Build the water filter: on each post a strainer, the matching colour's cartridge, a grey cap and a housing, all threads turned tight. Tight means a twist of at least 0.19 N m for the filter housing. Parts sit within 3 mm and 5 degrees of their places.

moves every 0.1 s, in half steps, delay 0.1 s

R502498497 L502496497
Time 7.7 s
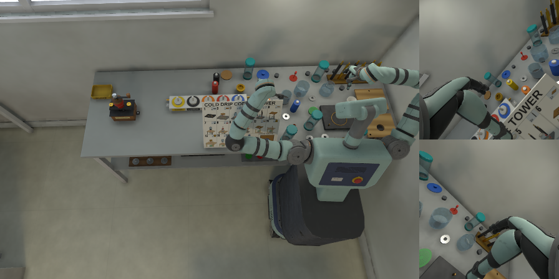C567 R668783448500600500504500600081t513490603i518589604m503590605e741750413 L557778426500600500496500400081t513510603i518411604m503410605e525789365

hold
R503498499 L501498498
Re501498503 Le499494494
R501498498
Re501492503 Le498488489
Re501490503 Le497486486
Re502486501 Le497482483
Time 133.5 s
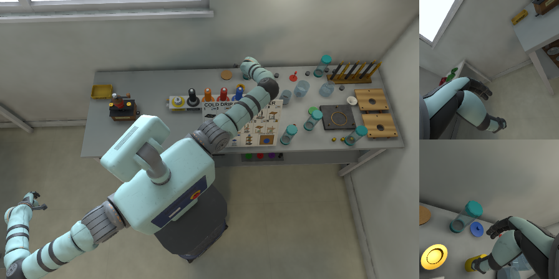C567 R559812478500600500564500577055t512505605i518573606m503573605e554730397 L293820303500600500556500417051t513492605i518429606m504429605e343743231

R551554481501526498500
R523548487501514498500
R507528493
hold
R499500497
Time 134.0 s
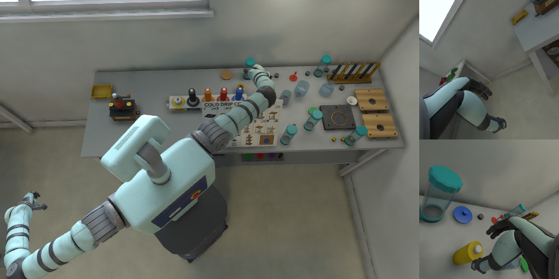C567 R572825474500600500579500562055t512505605i518573606m503573605e554741396 L293820303500600499556500417051t513492605i518429606m504429605e343743231

hold
R499500497
R500518500
R500538500498500499500t500502500i500498500m500497500
R498544499t500501500i500499500m500499500
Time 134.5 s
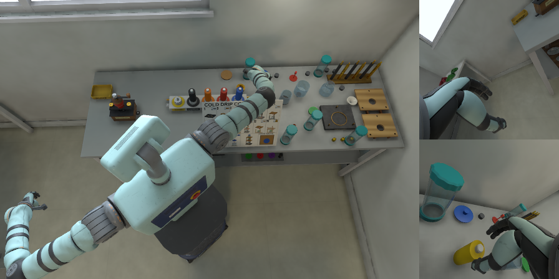C567 R572827474500600500579500562055t512505605i518573606m503573605e553744396 L293820303500600500556500417051t513492605i518429606m504429605e343743231

R499538497t500506500i500497500m500498500
R499524497t500503500i500496500m500496500
R501508498t500508500i500491500m500490500
R501500498t500511500i500488500m500488500
Rt500511500i500489500m500490500
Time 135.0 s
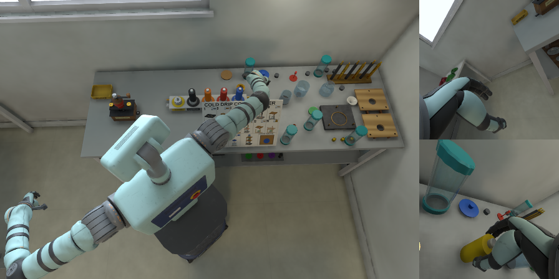C567 R572836474500600499579500562047t513509605i518569606m503569605e549752397 L293820303500600499556500417051t513492605i518429606m504429605e343743231

Rt500504500i500494500m500495500
Rt500503499i500497499m500499499
Rt501510498i499494498m500498499
R501494498t501516496i499491497m500497498
R501482498m500496499
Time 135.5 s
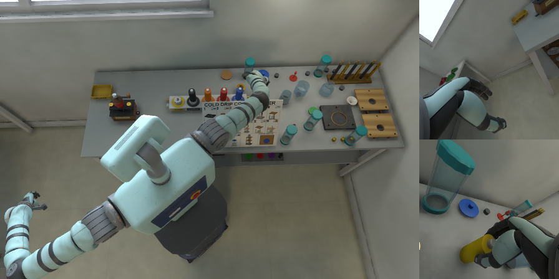C567 R572836474500600500579500562033t513515605i518561605m503561605e549752397 L293820303500600499556500417051t513492605i518429606m504429605e343743231

R501464498t501516497i500489498m501494499
R496444502500492500500
R485430509500484500500
R462422525500480500500
R438424540500476500500
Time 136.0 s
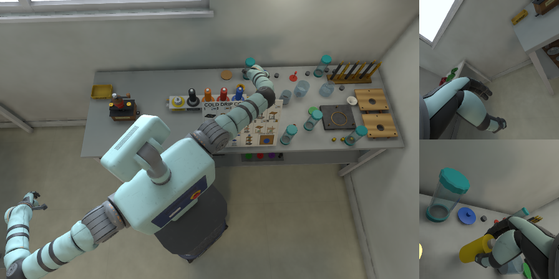C567 R569824476501600500574500568032t512516605i518560606m504561606e553742396 L293820303500600499556500417051t513492605i518429606m504429605e343743231

R418438552499474502500
R406456556499474502500
R399472551502474501500
R396484546502472501500
R393492540500472500500
